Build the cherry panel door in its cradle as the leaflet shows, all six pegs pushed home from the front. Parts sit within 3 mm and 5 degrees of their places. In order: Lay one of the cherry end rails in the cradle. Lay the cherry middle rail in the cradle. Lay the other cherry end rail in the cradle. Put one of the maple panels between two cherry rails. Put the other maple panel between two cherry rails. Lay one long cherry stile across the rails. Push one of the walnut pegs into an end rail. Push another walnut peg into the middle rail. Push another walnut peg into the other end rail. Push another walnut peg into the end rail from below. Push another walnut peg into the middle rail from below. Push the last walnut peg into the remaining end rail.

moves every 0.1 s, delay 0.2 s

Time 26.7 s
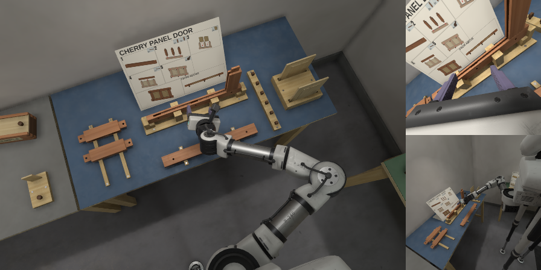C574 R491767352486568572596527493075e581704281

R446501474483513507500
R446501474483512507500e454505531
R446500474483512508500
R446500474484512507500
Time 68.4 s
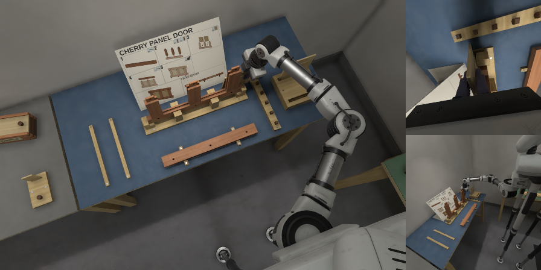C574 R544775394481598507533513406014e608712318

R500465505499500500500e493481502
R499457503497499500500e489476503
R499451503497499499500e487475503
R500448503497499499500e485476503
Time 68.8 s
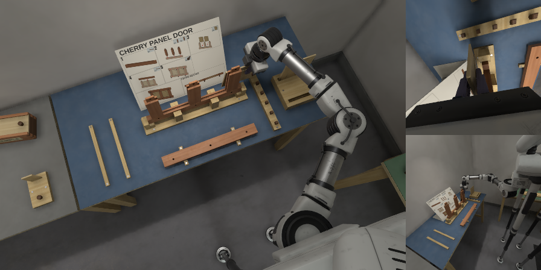C574 R544765396481598506532512406014e606708319

R500448503497499499500e483476503
R500448502497500500500e482476503
R499448502497499500500e479477503
R498448502497499499500e473477504
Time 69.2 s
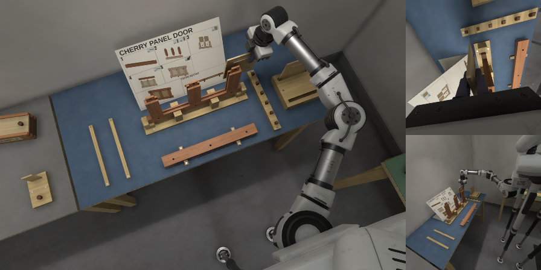C574 R544745398482598501534507406014e600698320

R494450500496499499500e469478504
R484454496497500499500e468479503
R474460492498500500500e469481502
R463472487e475486502
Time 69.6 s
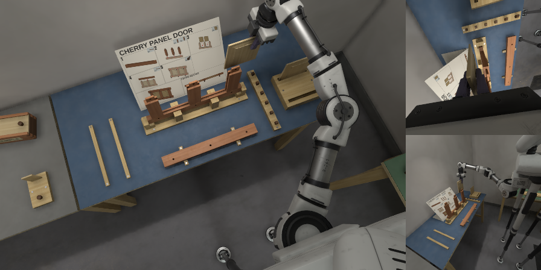C574 R542721398483598496535502406014e586686322

R457483483499500500500e480490501
R453492481e484494501
R452495481e482495502
R451496481e481497502
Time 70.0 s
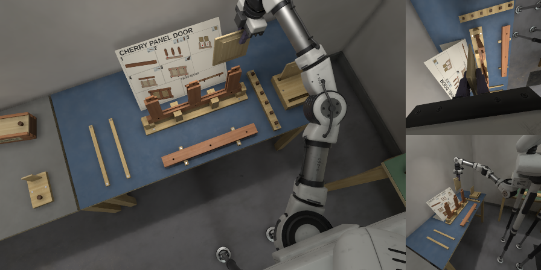C574 R529711393484598494535501406014e579682322

R452497481e478496502
R452497481
R452497480
R453497481
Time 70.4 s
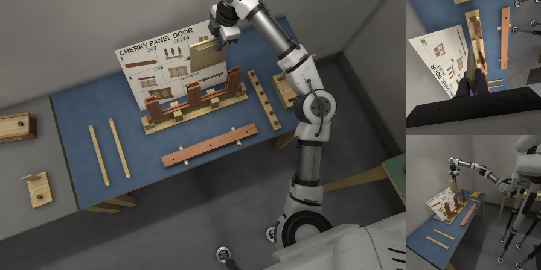C574 R507709385484598494535500406014e569680322

R457497483e472497499
R467497487e476495499
R477497490500500500500
R489499495
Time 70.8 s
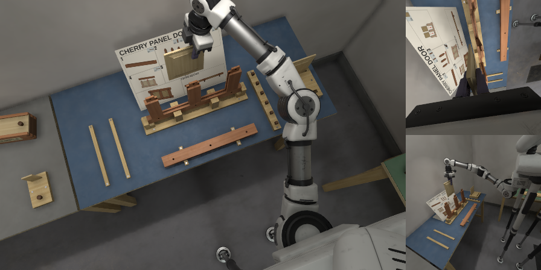C574 R490708378484598494535500406014e561680322

hold
R500500500
R500499500
hold
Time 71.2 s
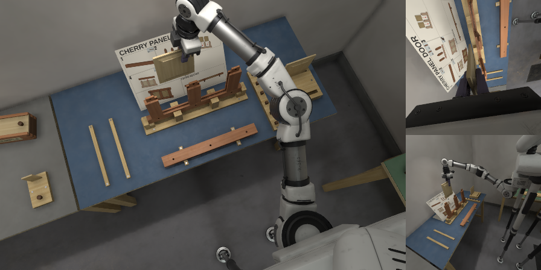C574 R484708376484599494535500406014e556680322

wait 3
R497499493
R493498485
R490498479500500499500
R490498477
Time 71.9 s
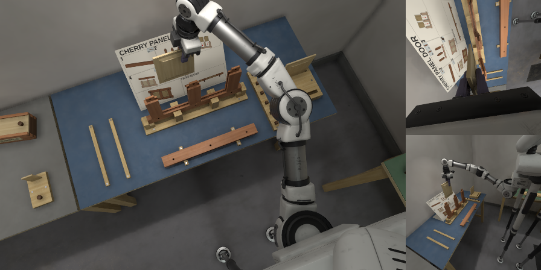C574 R484708375484598494535500406014e557679322

R491500480500500499500
R494502486
R497502493
hold
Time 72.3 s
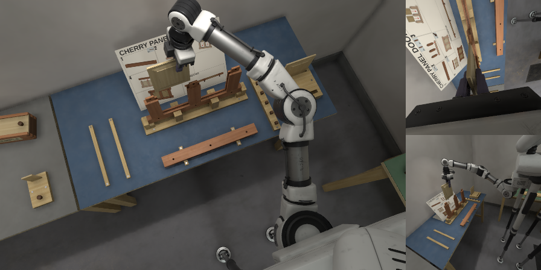C574 R480708367485599495535500406014e559678321

hold
hold
R500501500
R500503500
R500505501e501499500
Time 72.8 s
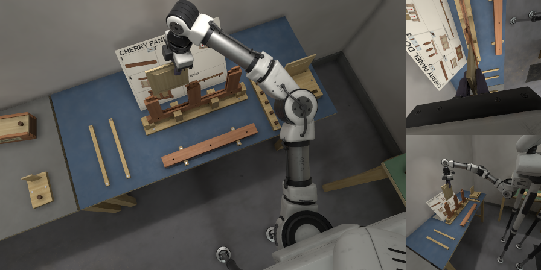C574 R479709365485599494535500406014e559679321

R500505501
R500505500
R500505499
R500505500
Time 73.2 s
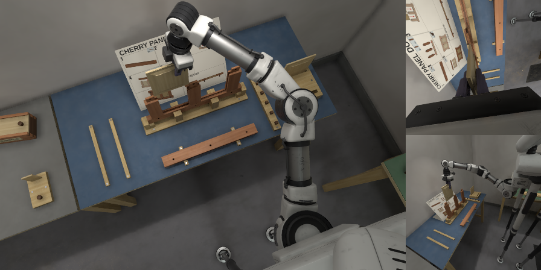C574 R479710365485599495535500406014e560678321

R500505500
R500506500
R500506500
R501505500
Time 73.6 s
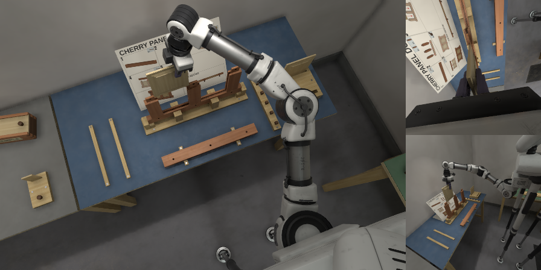C574 R479713365485599494535500406014e561680322

R501505500
R500505500
R500505500
R500505500
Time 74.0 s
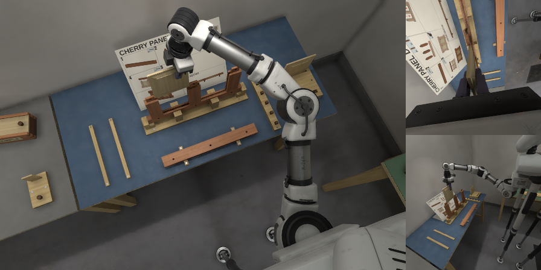C574 R479716365485599495535500406014e562681323

R500505500
R500506500
R500505500
R500503500
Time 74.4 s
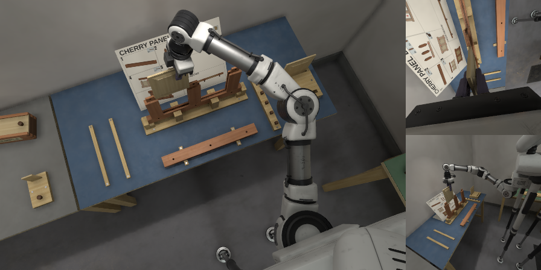C574 R479718365485599495535500406014e562682323

hold
hold
hold
R500510500e503501500
R500521500
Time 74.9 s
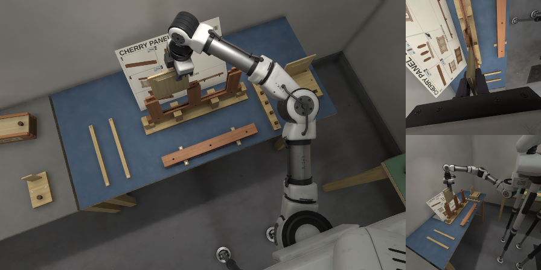C574 R479719365485599494535500406014e562683323

R500532500
R500538500
R501542500e508517506
R501541500501500500500e507515505
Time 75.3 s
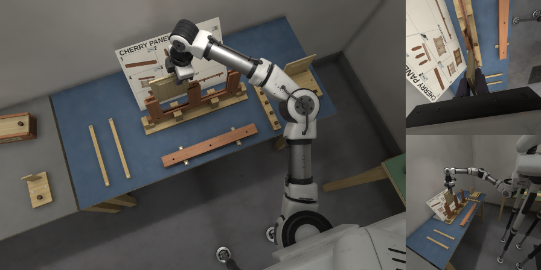C574 R479731365485599495535500406014e565688325

R500540500e507516504
R500540500e503518505
R501534501
R501526500
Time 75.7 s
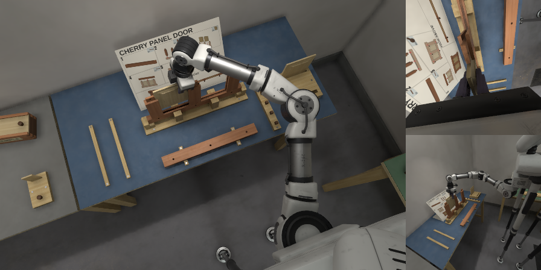C574 R479746365485599495535501406014e567693326

R501517500
R500512500
R500506501
hold
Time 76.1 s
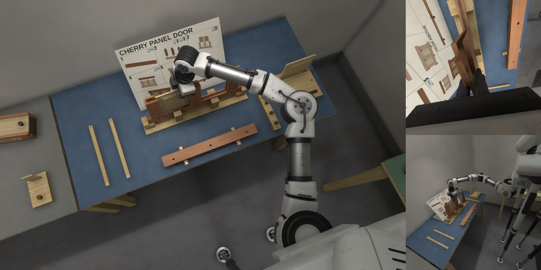C574 R479756365485599495535501406014e568699328

hold
hold
R501500500501500499516
hold
hold
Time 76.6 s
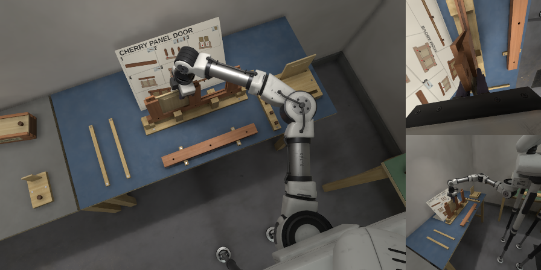C574 R479757365485599495535500406014e568700328

R500500500500500500500
hold
hold
hold
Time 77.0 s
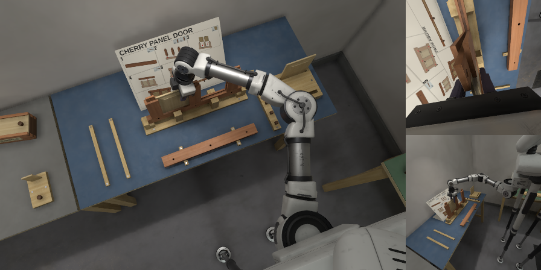C574 R479757365486599495535501406030e568699328

hold
R500489500
R500477500e499486497
R500462500e496479496
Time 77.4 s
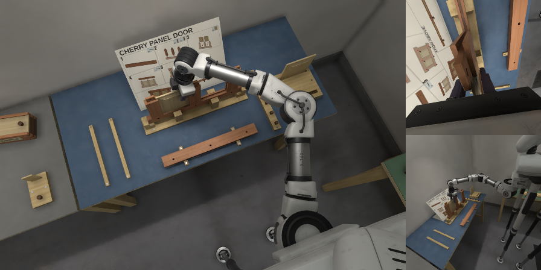C574 R479757365486599495535500406030e568700328

R502452500500500500510e496477495
R509449503e500477494
R520455508500499499500e507479493
R537472515500500498500e519487494
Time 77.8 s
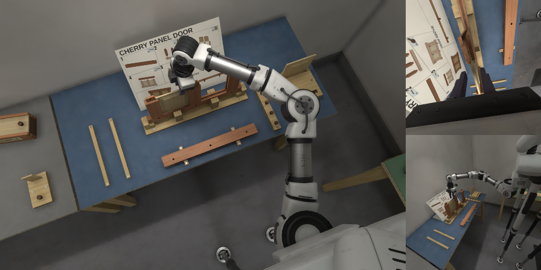C574 R479741365486599495535501406030e567693326

R551490519501500497500e531495495
R558501522501500497500e535499495
R558502522501500497500e534500494
R558502522501500497500e531500494
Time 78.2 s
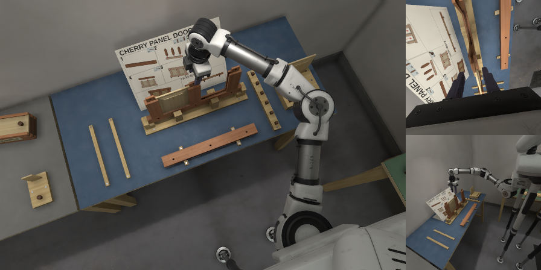C574 R496731371488599496535501406040e574687324

R558502522501500496500e529500492
R558502523501500496500e526501492
R558502523501500497500e524501492
R558502522501500497500e522501492
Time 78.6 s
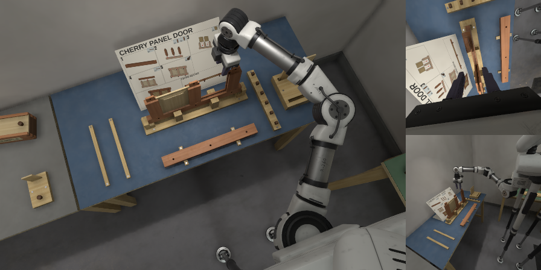C574 R523732382493600498535500406040e590687321

R558502522502500497500e520502493
R557504522502500497500e518503494
R557507521501500497500e516505495
R557512520501500497500e515507496
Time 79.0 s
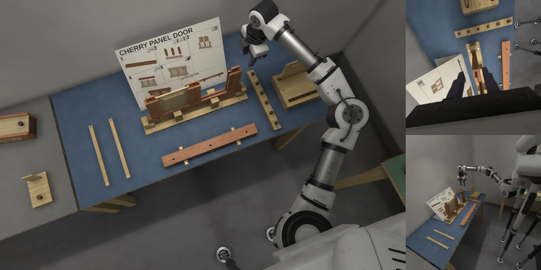C574 R546733391497600500535501406040e599688318

R556516518e515510497
R555521517e515512496
R554525516e514515497
R553528515e513517497
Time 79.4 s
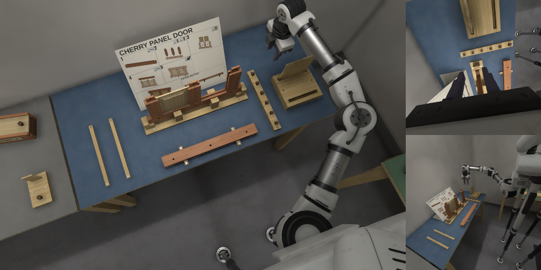C574 R567738397500600500535500406040e603690316

R552528514e509516500
R549528513
R543525512
R533519509
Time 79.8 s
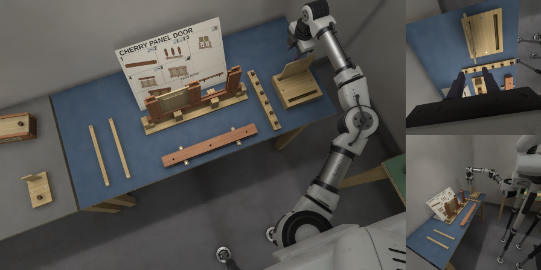C574 R591750404499600500535500406040e609699316

R523512507
R511506504
hold
R500500500
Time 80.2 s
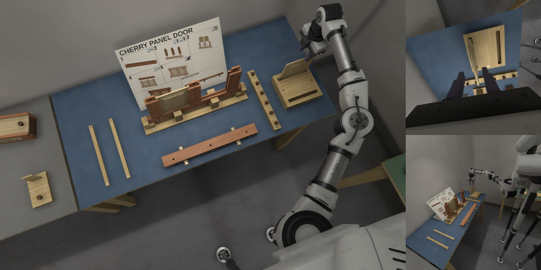C574 R601756407499600500535500406040e608703317

hold
hold
hold
hold
hold
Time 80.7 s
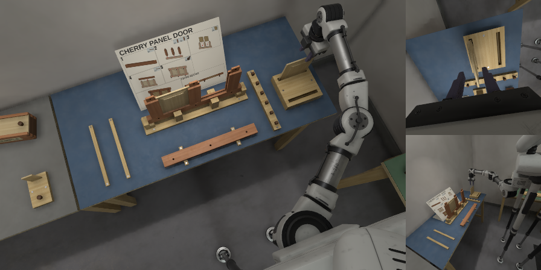C574 R601756407500600500535500406040e608703317

hold
R500508499500500499500
R500516499
R500525499
R500529500e503512500
R500532500500501499500e502513500
R500530500e501511501
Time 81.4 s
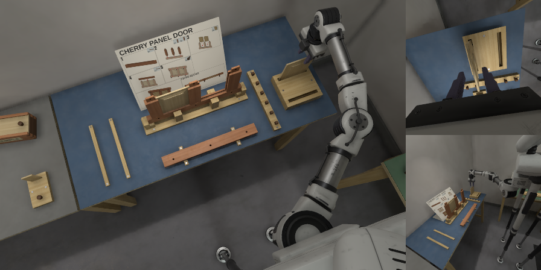C574 R601762406501600500535500406040e609706316

R500526500500500500500
R500518500
R500509500
hold
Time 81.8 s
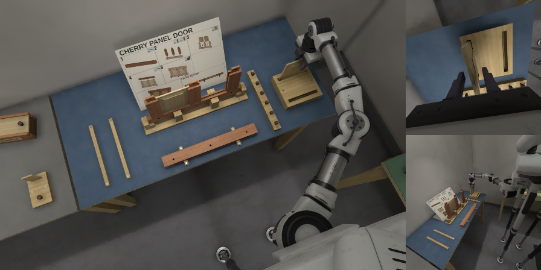C574 R601774406502600500535499406040e610711317

hold
R500500500500500500460
hold
hold
hold
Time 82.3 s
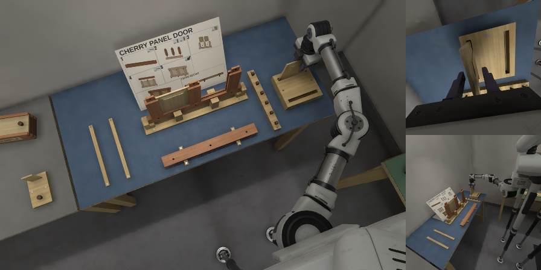C574 R601776406501600500535500406040e610712317

hold
hold
hold
hold
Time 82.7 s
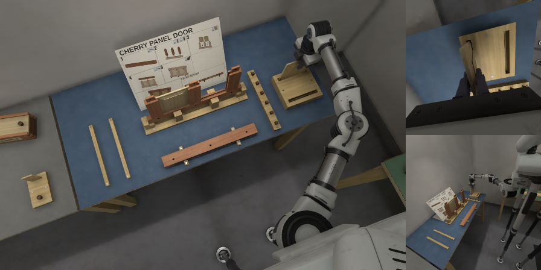C574 R601776406501600500535500406014e610712317

R500490500
R500478500
R500462500
R498453500
R487448500e492473501
R474451498e489472502
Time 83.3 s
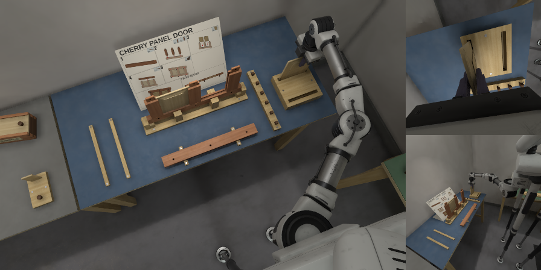C574 R601769406501600500535500406014e610709316

R462455497e486475503
R457458497e482479506
R456460498e479480506
R455461498e476481506
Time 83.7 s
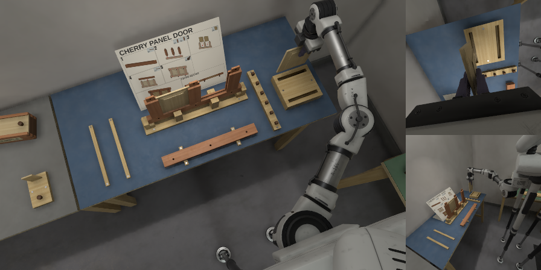C574 R592749406501600500535500406014e606698317

R454461497e474481506
R454462496e472482506
R453464494e472483504
R451467491e473484503
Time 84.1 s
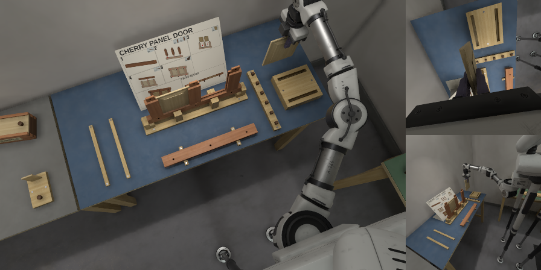C574 R571730405501600500535500406014e594688320

R450470488500500501500e476485502
R449473485e477486501
R449476482e478487501
R448479481e477487500
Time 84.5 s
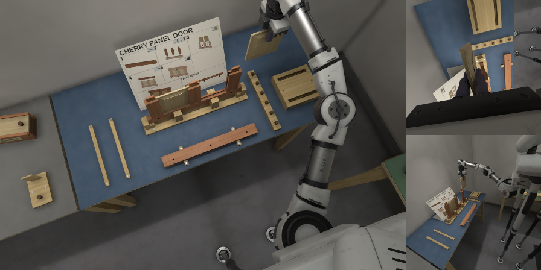C574 R551717401501600500535500406014e584682321

R449481481
R450484481
R456490483
R462495486
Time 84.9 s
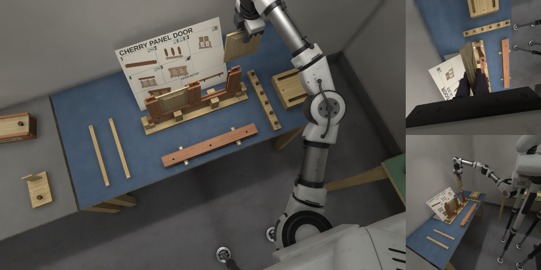C574 R532710394500600501535500406014e577679320

R471499489499500500500e485497499
R479501492
R489501496
hold
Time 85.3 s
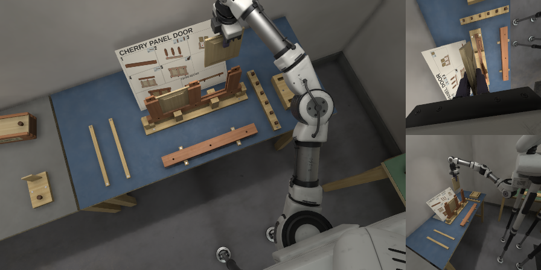C574 R517707388500600500535500406014e569677321

hold
hold
hold
hold
hold
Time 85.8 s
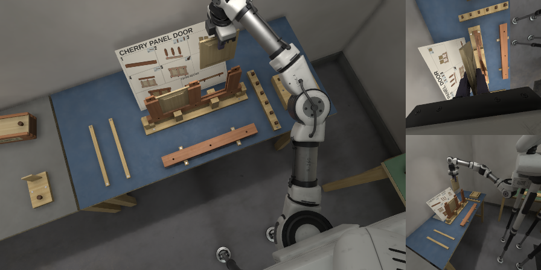C574 R514708387500600500535500406014e567677321

R498499493
R496499486
R496498480
R496499478500500499500
R496501482
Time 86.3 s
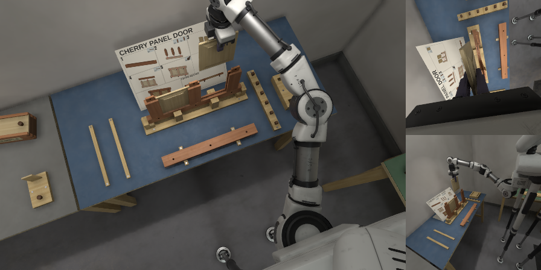C574 R513708384500600500535500406014e571676320

R497502487500500500500
R499502494
hold
hold
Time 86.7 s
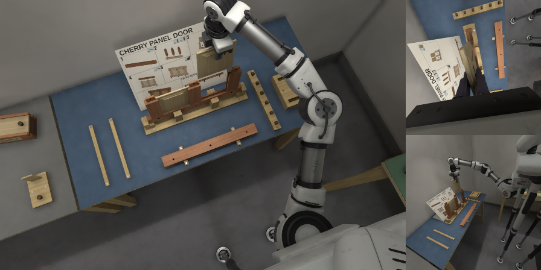C574 R511708377501600500535500406014e575676319

hold
R499500500
R499502500
R499504500
R500505500
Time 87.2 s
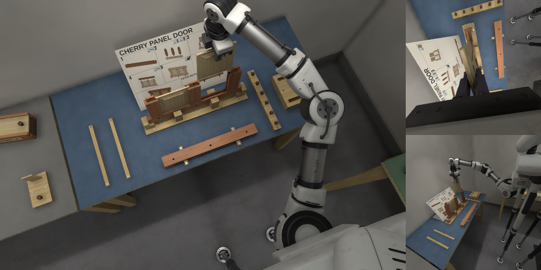C574 R511709377501600500535500406014e575676319

R500506500e502499499
R500506500
R500505500
R500505500
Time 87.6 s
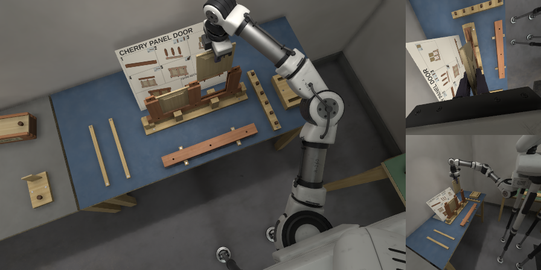C574 R511711377501600500535500406014e576676320

R501505500
R501506500
R500506500
R500506500
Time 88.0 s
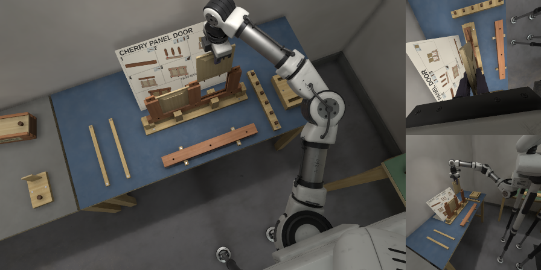C574 R511713377501600500535500406014e577677320

R500505500
R500505500
R500505500
R500505500
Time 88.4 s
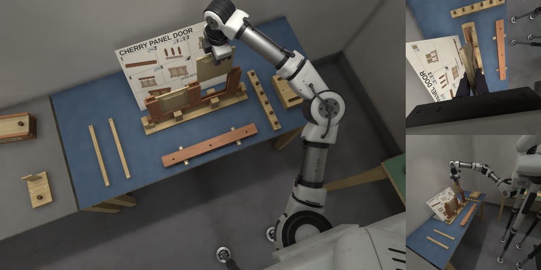C574 R511716377501600500535500406014e577678320

R500505500
R500505500
R500504500
R500502500
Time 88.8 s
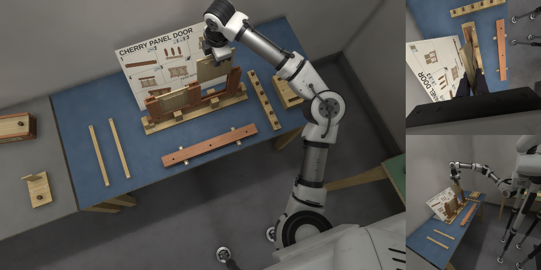C574 R511718377501600500535500406014e578680321

hold
hold
R500510499
R500521500e505507502
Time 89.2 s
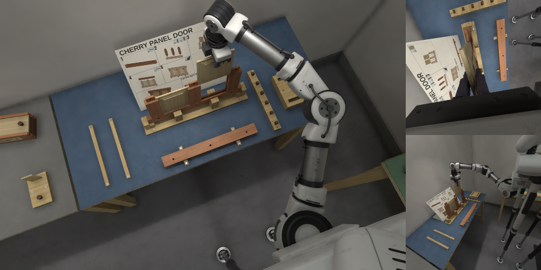C574 R511719377501600500535500406014e578680321

R500533500e507511503
R500538500e508514504
R501541500e509518505
R500541500e507518505
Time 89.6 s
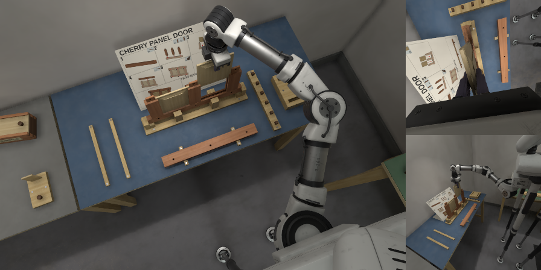C574 R511727377501600500535500406014e580683322

R500541500e505519505
R500540500e505518504
R501533500
R501526500
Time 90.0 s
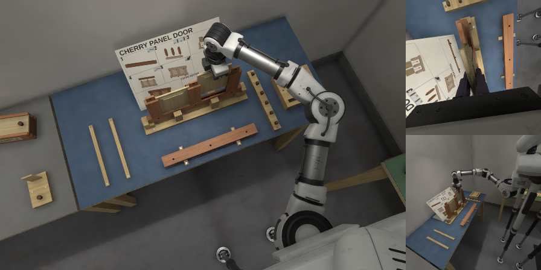C574 R511746377501600500535500406014e583692324

R500517500
R500512500
R500506500
R500502500
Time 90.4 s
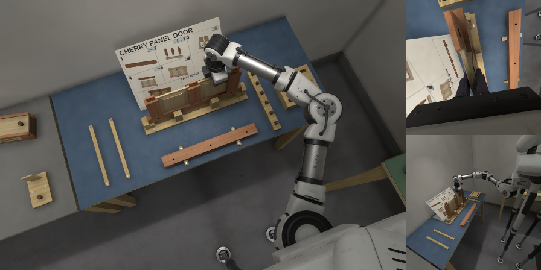C574 R511756377501600500535500406014e584696325

hold
hold
R500500500
hold
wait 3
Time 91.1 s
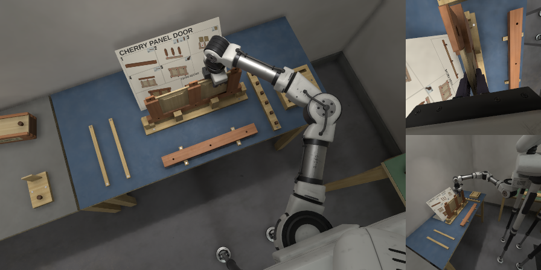C574 R511757377501600500535500406014e584697325

hold
hold
hold
R500500500500500500516
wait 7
